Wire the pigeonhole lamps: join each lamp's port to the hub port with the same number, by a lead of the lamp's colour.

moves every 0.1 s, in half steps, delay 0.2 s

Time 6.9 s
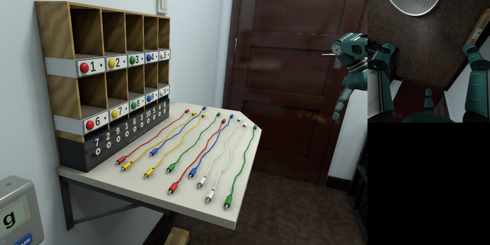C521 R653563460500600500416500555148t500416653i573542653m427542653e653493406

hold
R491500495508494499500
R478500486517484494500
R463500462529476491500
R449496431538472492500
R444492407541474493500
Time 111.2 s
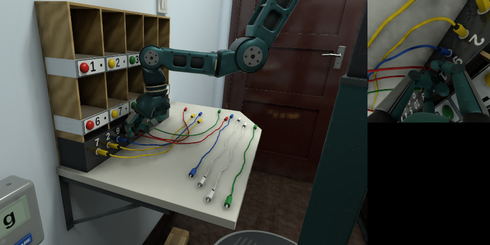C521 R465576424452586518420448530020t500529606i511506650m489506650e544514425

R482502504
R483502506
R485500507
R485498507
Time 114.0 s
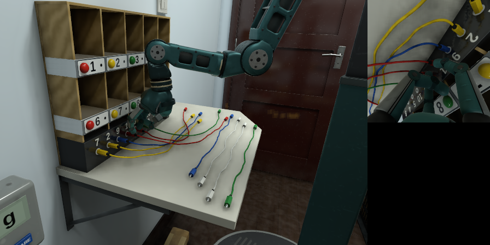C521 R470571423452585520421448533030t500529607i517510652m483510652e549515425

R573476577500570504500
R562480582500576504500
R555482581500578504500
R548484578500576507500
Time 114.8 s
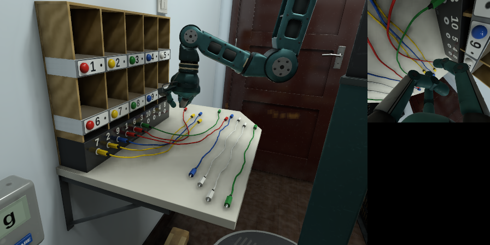C521 R500561456487582555493444582030t500529607i517510652m483510652e569520430

R555478581508566514500
R549480564507550512500
R537486545507534507500
R519492523506516501500
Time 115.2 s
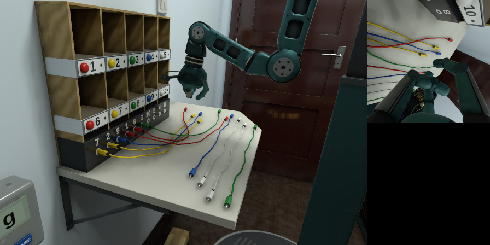C521 R511557474508580560540443571030t500529607i517510652m483510652e573520430

R507498507
hold
R500500500500500500500
R499496498
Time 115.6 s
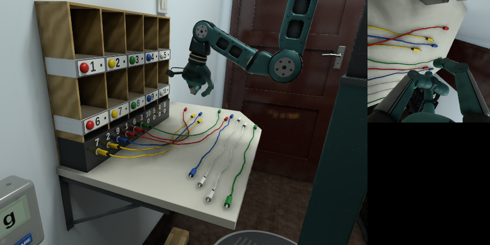C521 R515556478513578561549442565030t500529607i517510652m483510652e574520430

R502484487
R503476482499496498500
R495504522496486490500
R486536572493472481500
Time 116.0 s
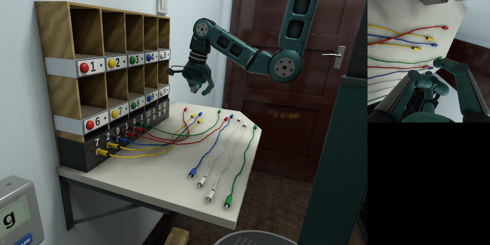C521 R516553477513579561548442565030t500529607i517510652m483510652e574520430

R486550603489458474500
R491548611485446472500
R493544612488440477500
R490542607493440488500
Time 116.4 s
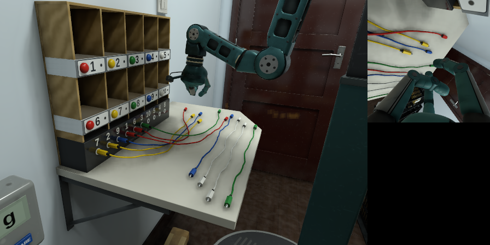C521 R513561492510581558521441578030t500529607i517510652m483510652e566519435

R481544599496446498500
R471546590499454503500
R470540570501466506500
R475528548501478506500
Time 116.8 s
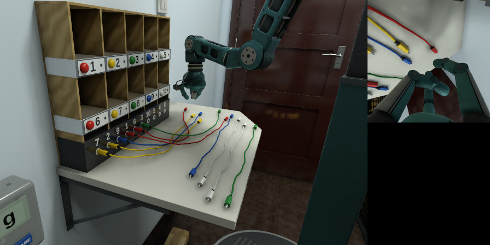C521 R510571515493583555483445582030t500529607i517510652m483510652e557516449

R486514523500488504500
R494502506
hold
hold
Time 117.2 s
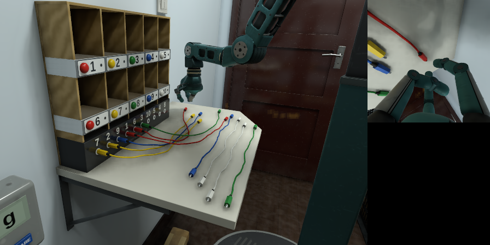C521 R505576524482583553473444579030t500529607i517510652m483510652e553512457

R498518492494508499500
R497536488491512496500
R498540492493510497500
R500538496
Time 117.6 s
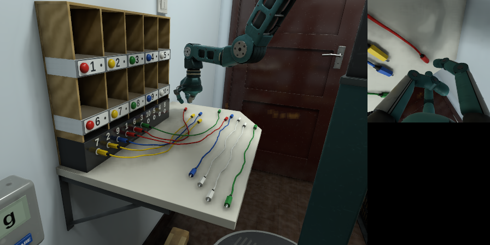C521 R505579523485584551476446581030t500529607i517510652m483510652e553512458

R501526497
R500514500
R500506500
Ri500500501
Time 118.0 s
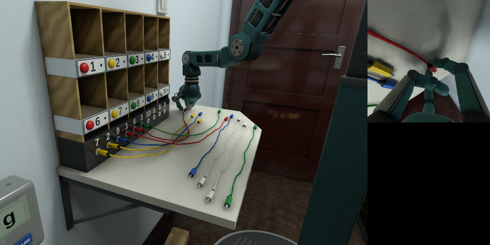C521 R505585522487585550478448583030t500529607i517510652m483510652e551510459

Ri501500502m501500501
hold
Rm501499501
R500502500i502501502
R500500500i503502502m501499500
R500498500i503502501m501499499
Ri503502500m500500499
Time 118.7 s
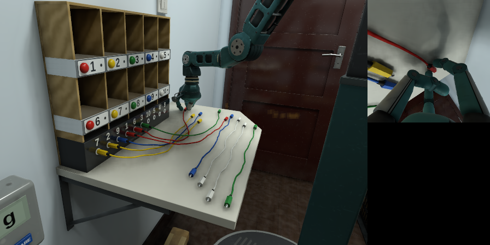C521 R505585522487585551478448582029t500529607i516510653m483510653e551510459

R500500500i501501498
Ri499499499
Ri492495499m509495500
Ri478488487m522488486
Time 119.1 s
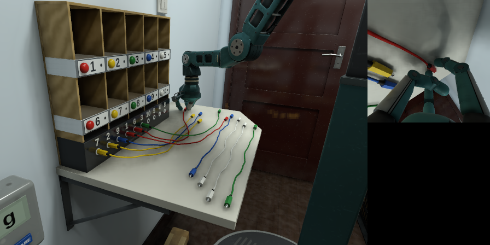C521 R505585522487586550478448583030t500529607i519511653m484509652e551510459

Ri478487487m522488486
Ri479488485m521488485
Ri479488485m521488485
hold
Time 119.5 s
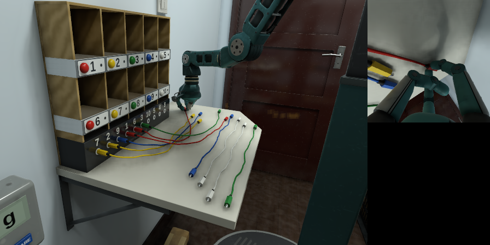C521 R505585522487586550478448583019t500529607i511507650m490506651e551510459

hold
hold
Rt500500499
hold
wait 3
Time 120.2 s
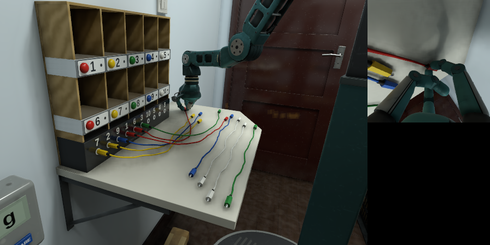C521 R505585522487586550478448583019t500529606i511506650m490506651e551510459

R500500500
R500494500
R502478499
R501462490499496503500
R507460454496480509500
R515464413495462515500
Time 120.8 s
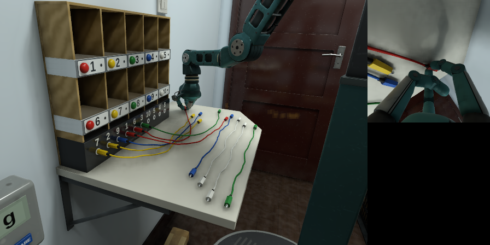C521 R505583522487586550478448583019t500529606i511506650m490506651e551511459

R521464389494454518500
R521462381495452519500
R517460382496450521500
R508460383496450524500
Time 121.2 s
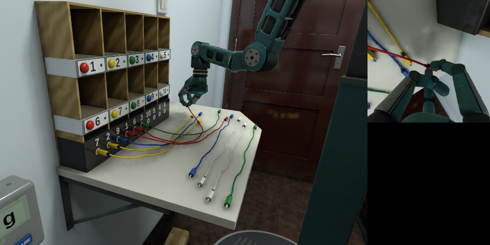C521 R507574506468585542464448578019t500529606i511506650m490506651e563518446

R499462383494448525500
R492466383494448525500
R483470381492450526500
R477476383488452526500
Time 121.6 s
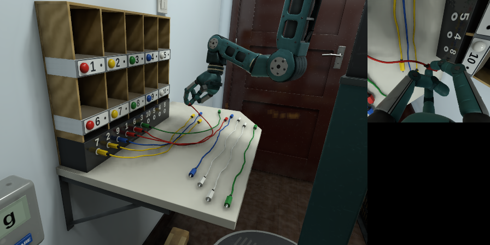C521 R509565479442578522447443562019t500529606i511506650m490506651e577520430

R468482386484456528500
R460486389482458528500
R454488387477462524500
R450490388470468521500
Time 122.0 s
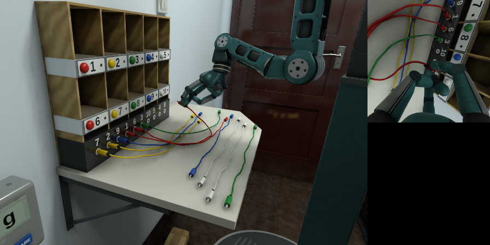C521 R503559453425565492439435546019t500529606i511506650m490506651e585520422

R446494390464474515500
R443496392459478506500
R433496398455484495500
R422496407451492485500
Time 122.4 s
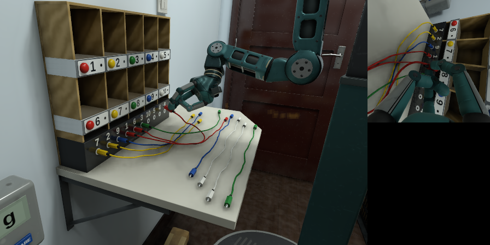C521 R493557427421548462438435545019t500529606i511506650m490506651e584520425

R408494423453502477500
R402492440456508471500
R414492459466508472500
R436492476476508477500
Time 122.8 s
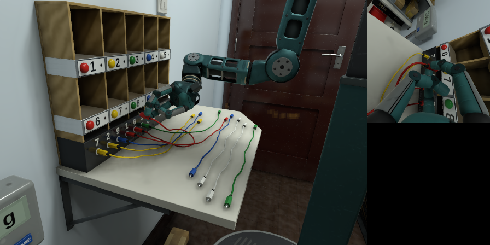C521 R477555406428538442431458559019t500529606i511506650m490506651e569520431

R465494489489506486500
hold
hold
hold
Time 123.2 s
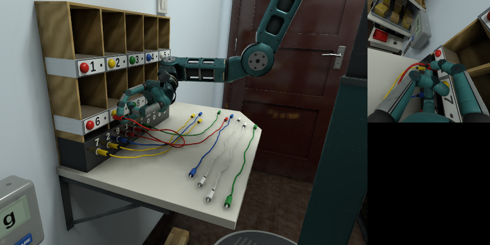C521 R463554400431539439429482568019t500529606i511506650m490506651e554517434

hold
hold
R498502501
hold
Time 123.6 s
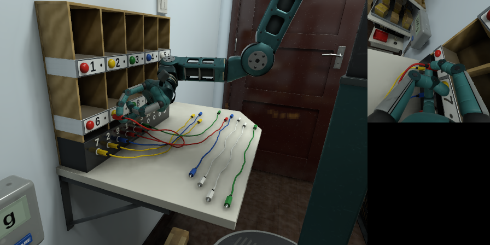C521 R463554400431539439429482569019t500529606i511506650m490506651e554517434

hold
hold
R486514508493496511500
R475524513490492522500
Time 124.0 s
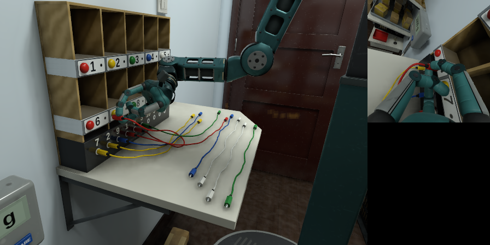C521 R463554400431539439429482569019t500529606i511506650m490506651e554517434

R475516513493494516500
R482504509
R485500507
R488500507500500500500
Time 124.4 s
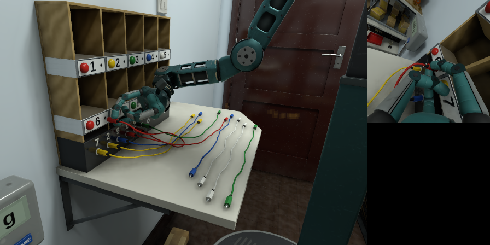C521 R458557402430528434429478567019t500529606i511506650m490506651e547515436

R488498507
hold
hold
R491500505
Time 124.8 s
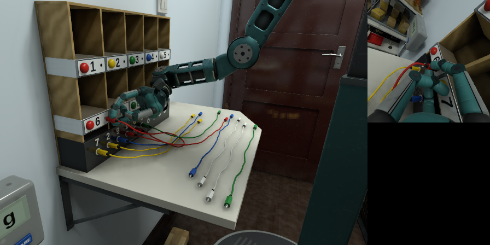C521 R457557402431528434428478566019t500529606i511506650m490506651e544513437

R491500505
R490500506
R487498510
R486498511
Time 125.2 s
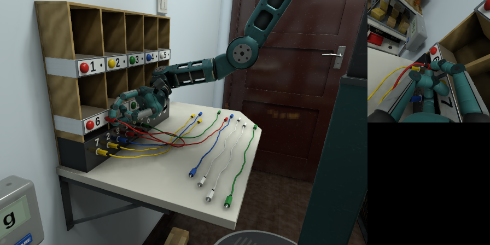C521 R457557402431528434428478566019t500529606i511506650m490506651e544513437

R485498509
Rt500500501
R484498508
hold
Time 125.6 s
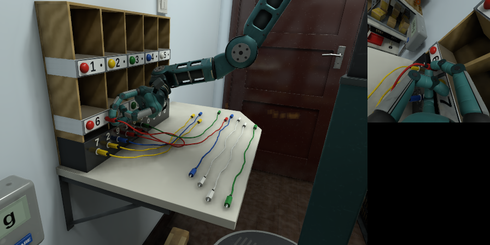C521 R457557403431528433428479566019t500529606i511506650m490506650e543513438

Rt500500499
hold
R486498508
hold
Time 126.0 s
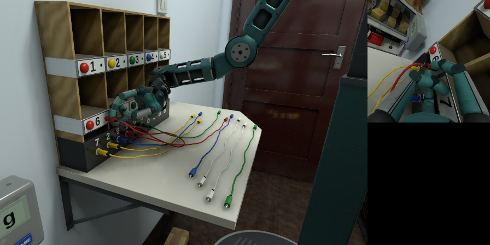C521 R457557403431528433428479566019t500529606i511506650m491505650e542512438

R487498510
R487498510
R487496510
R486496508
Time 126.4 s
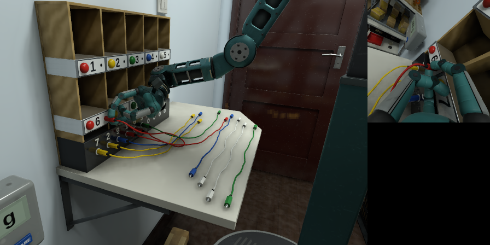C521 R456557403431528433428478566019t500529605i511506650m491505650e542512438

R484496508
R484498508
R482500509
R480500510
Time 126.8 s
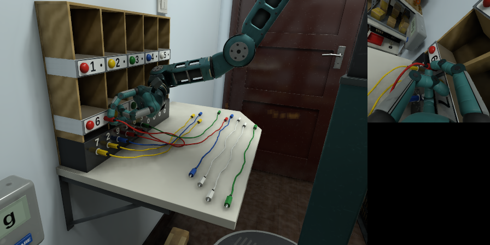C521 R456557403431528433427479566019t500529606i511506650m491505650e541512438

R480500513501504502500
hold
hold
R485498509
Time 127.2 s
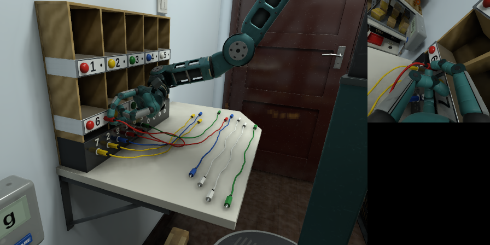C521 R456557403431528433427478565019t500529605i511507650m491505650e540511438

R491498505
R501498502
R502498499
hold
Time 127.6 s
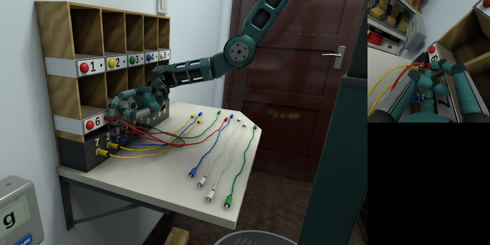C521 R456557403431528434428478566019t500529605i511507650m491505650e542512438

hold
hold
R501500502i510506499m489506499
Ri510506498
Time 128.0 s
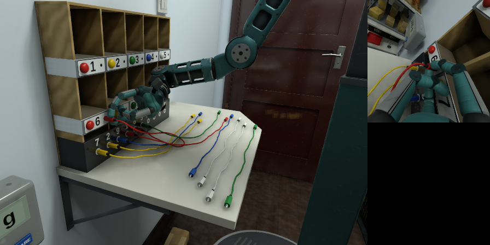C521 R456557403430528434429478567019t500529606i511507650m491505650e543513438

Rt500500501i510506498m489506498
Ri507504501m492505501
Ri500500504m499501503
Ri497498504m502499503
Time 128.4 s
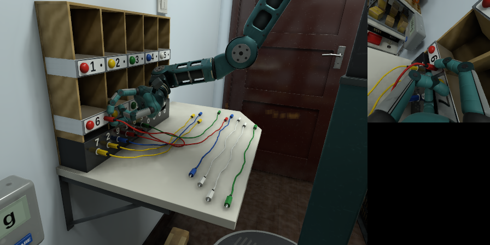C521 R456557403430528434429478567033t500529606i520512648m481511649e543513438

Rm504498502
Ri497498501m503498501
hold
hold
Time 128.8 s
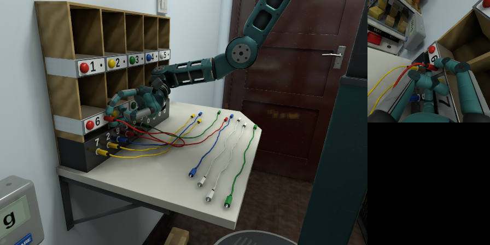C521 R456557403430528434429478567032t500529606i519511652m482511652e543513437

R522494512
R546484526502500499500
R570472534505500492500
R584462538509504488500
R584464557518516480500
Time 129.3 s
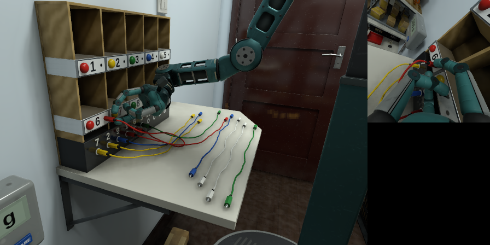C521 R461555406430529435429478567030t500529607i518510652m483510652e549515437

R572474580527528472500
R557488597531542467500
R545500604531552462500
R542510603527558460500
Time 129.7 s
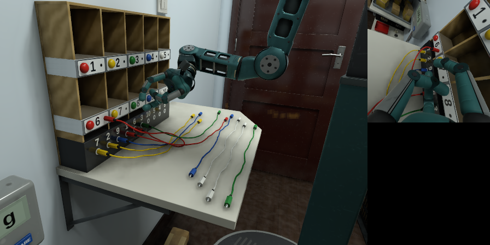C521 R478549419429547448433479572030t500529606i518510652m483510652e567520434

R543518598524560459500
R546526591522562459500
R548532586519562458500
R552540581516562457500
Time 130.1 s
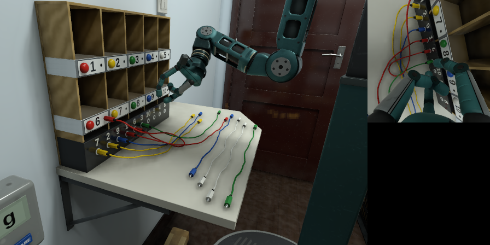C521 R488551442434575490461478589030t500529607i518510652m483510652e574520431

R553544578516562457500
R551548576517562459500
R550552575520562460500
R551554576523560460500
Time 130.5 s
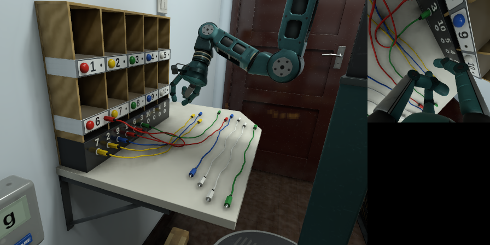C521 R500560461465590525497473596030t500529606i518510652m483510652e574520431

R550552577525558464500
R542544565523546472500
R533534546518532480500
R518518526510516489500
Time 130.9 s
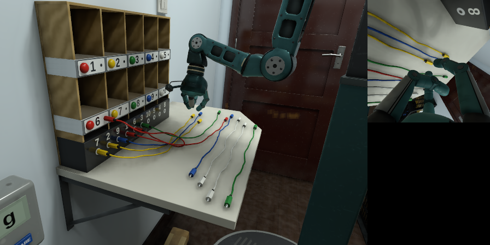C521 R513571479509589546529454584030t500529606i518510652m483510652e569520434

hold
hold
R499500498500500500500
hold
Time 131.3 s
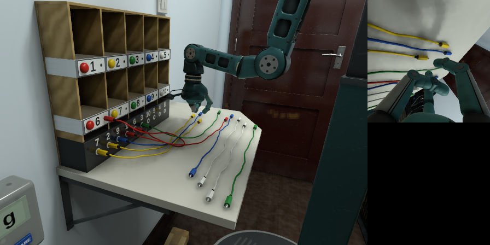C521 R518576486524583550536444575030t500529606i518510652m483510652e567520435

R500502500
R500514493497496502500
R502530485492492502500
R502538487492492502500
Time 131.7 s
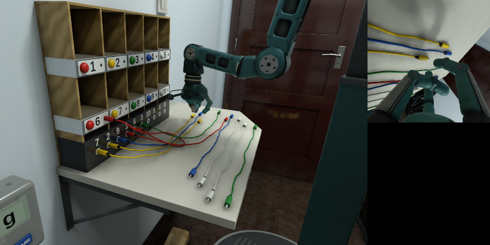C521 R518576485524583550536444575030t500529606i518510652m483510652e567520435

R502540492
R501530497
R500518500
R500508500
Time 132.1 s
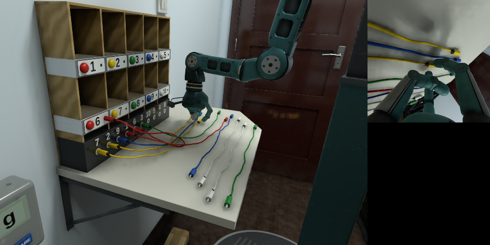C521 R518584483521585548533448579030t500529607i518510652m483510652e568520435

hold
R502504499498500501500i499500501
Rm500500501
hold
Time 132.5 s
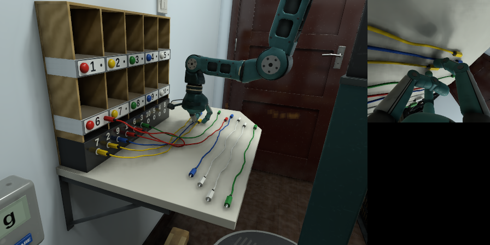C521 R518586483521585548534448578030t500529606i517510652m483510652e568520435

R502502499i499499501
R502500499m501499501
Rm501500500
Ri499500499
Ri500500498m500500498
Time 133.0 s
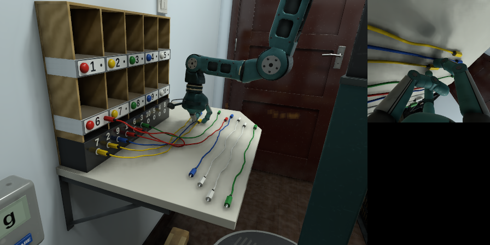C521 R518585483520586548534448579029t500529606i517510653m483510653e568520435

Ri500500497
R500500500i501500499m499501499
hold
R500498500i501500501m500500501
Ri500500501m500500501
R500498500
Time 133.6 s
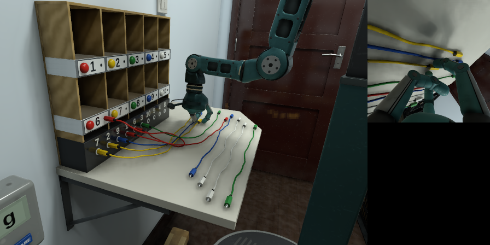C521 R518585483520586547534448579030t500529606i517510652m483510652e568520435

hold
hold
R500500500
hold
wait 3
